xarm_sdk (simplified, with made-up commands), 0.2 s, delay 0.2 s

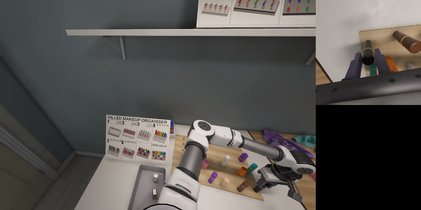R 513 -494 89, 0 0 -100, 2 100 0, 30. Base. Camera 258 9 712, 82 8 -57, 10 -99 0
arm.set_servo_cartesian([513.1, -494.4, 89.3, -179.8, 0.2, 179.0])
arm.set_gripper_position(230)
base.move(0.0, 0.0, 0.0)

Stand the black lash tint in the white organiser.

arm.set_servo_cartesian([513.2, -494.4, 89.6, -179.8, 0.2, 179.0])
arm.set_gripper_position(0)
base.move(0.0, -0.2, 0.0)
